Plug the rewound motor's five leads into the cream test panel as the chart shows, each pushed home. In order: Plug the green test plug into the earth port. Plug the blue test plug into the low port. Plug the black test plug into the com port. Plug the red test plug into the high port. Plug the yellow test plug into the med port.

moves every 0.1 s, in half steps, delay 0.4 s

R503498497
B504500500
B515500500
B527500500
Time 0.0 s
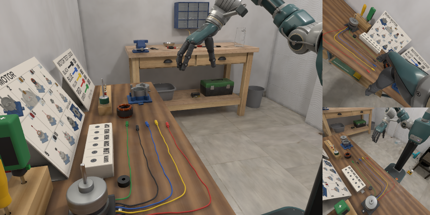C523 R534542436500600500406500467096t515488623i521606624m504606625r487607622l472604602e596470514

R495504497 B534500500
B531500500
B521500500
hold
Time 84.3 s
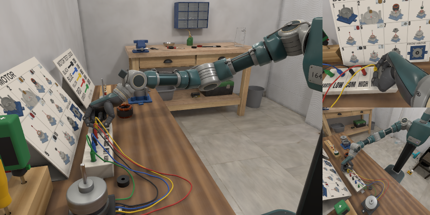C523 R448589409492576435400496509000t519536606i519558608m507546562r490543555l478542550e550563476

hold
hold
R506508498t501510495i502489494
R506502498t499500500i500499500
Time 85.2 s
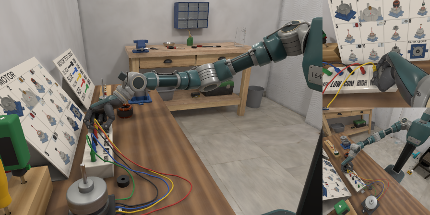C523 R447591410492576436400497509000t518537605i518558609m507546562r490543555l478542550e550563476

R502474496536500496500t500496501m500499506r500499503l501498505
R502476499537500495500i500502499r500498507l500499504
R502480499536500493500m500500506r500499504l500499506
R500484497535500495500t499499500i500499500m500500505
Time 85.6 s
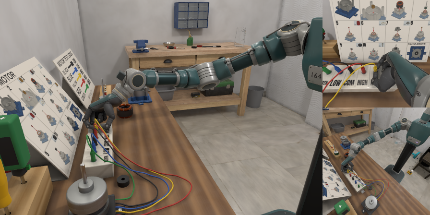C523 R448589409494583444400498508004t518534605i518561609m507546562r490543555l478542550e548560475

R502488496535500495500m500499505r500500502l501500504
R503494497531500497500r500500502l501500502
R503498497524500498500r500500502
Rm500500501r500500502
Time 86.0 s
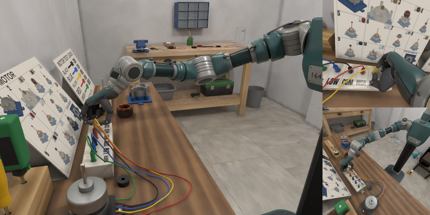C523 R448585410497595468400500508009t518530606i518565607m507544569r490541562l478539555e544553469

R503496497504500499500r500500502
hold
hold
R499502498t500503500i500497500
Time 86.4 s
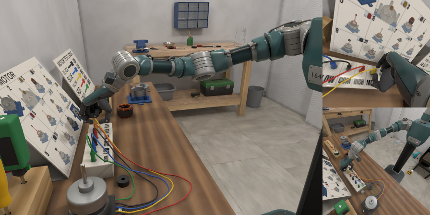C523 R448585411499599490400500509009t517530606i518564608m507543573r490541564l479539559e541548462

R496504498t500505500i500495500
hold
Ri500495500
Ri500495500
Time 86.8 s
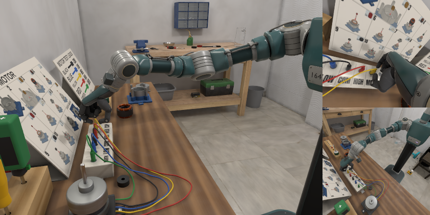C523 R448584411500600492400501509009t517530606i518564608m507543574r490541566l479539559e540547461

Rt500502500i500495500
Ri501495500
Rt501498500i501495500
R503500497t501503498i501496498m500500499r500500499
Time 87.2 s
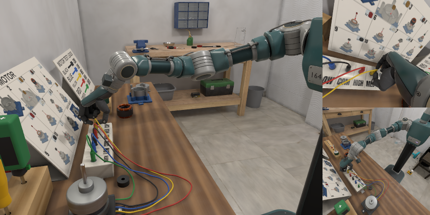C523 R447585410500600492400501509002t517534606i518559608m507543574r490541566l479539559e540547460

R503502497t501509495i501492494m500500497r500500497l500500498
R504506499t501511494l501500497
R504508499t501512494i502490493m500500497r500500497
R506514500t502514493i503487492m500500497r500500497l501501497
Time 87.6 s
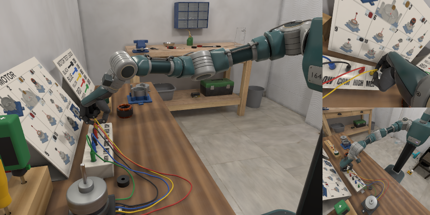C523 R447585411500600492400501509000t517535607i519553608m507543574r490541566l479539559e540547460

R506518500t502515492i503486491m500500497
R506520500t502517490i503484489m500500497r500500497l500500498
R506522500t503519489i504482488m500500497r500501497l500500498
Rm500500497l500500498
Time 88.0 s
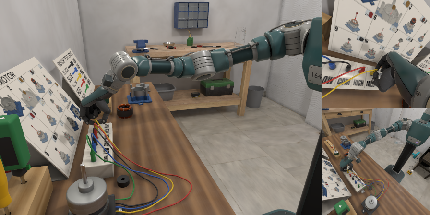C523 R447585410500600492400500509000t517536606i519554607m507544571r490540563l479539557e540547460

Rm500500497r500501497l500501498
Rm500500497l500501498
hold
Rm500501499r500501499
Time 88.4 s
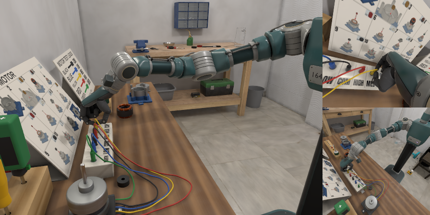C523 R447585410499600491400500509000t517536605i519554607m507544567r490541559l479539554e540548460

R504512499t502514493i503488492m500500502r500500501l500500501
R506502498t501503498i500500498m499500506r500499503l500499503
R506500498t500495502i499509500m499499509r500498508l501499506
R506498498t500493501i498511500m500500505r500499505l500499504
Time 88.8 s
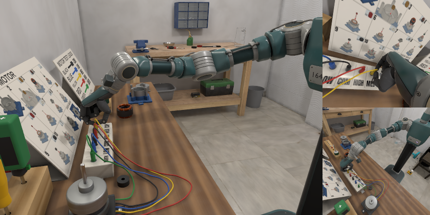C523 R447585410499600491400500509000t517536605i519554607m507544563r490541557l478541551e540548460

R505488503t500492502i498510501m500500502r500500503
R508474509t500496501i499504501m500500502r500500502l500500502
R514456520t500499500m500500502
R520440530i500499500m500500502r500500502e499480540
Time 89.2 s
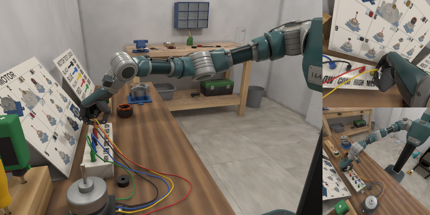C523 R447586410500600492400501509001t517535606i518558607m506543570r490540562l479539556e540547460

R533426540m500500502r500500502l500500502
R547418547t500501500
R554422549
R557432546
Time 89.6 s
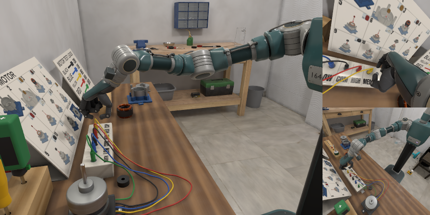C523 R449579413500600492400501509010t517529607i517565608m506543573r490540565l478539558e540547463

R552446537499498498500
R543460529l501500500
R527476517
R514488507
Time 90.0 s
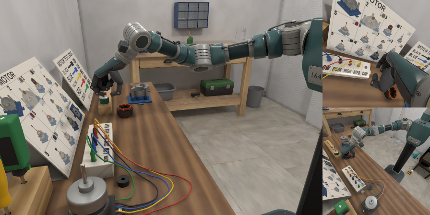C523 R458563424499600492400500509009t517530607i518564608m506543574r490540566l478539560e542543477

hold
hold
hold
hold
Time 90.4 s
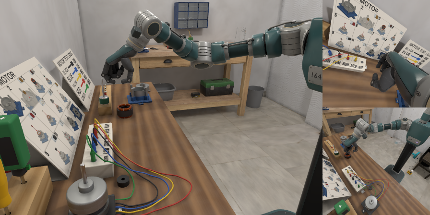C523 R465556430499600491400500508008t517530607i518564608m506543574r490540566l479539560e545542486

hold
hold
hold
hold
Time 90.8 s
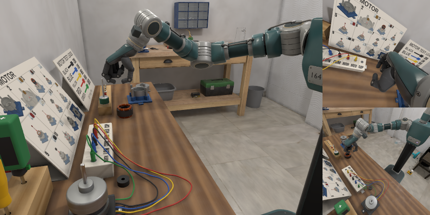C523 R466556430500600491400501508008t517530607i518564608m506543574r490540566l479539560e545541486

hold
hold
hold
hold
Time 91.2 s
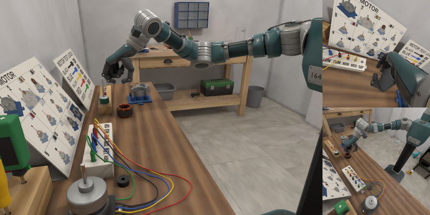C523 R466556430500600491400501508008t517530607i518564608m506543574r490540566l479539560e545541486

done
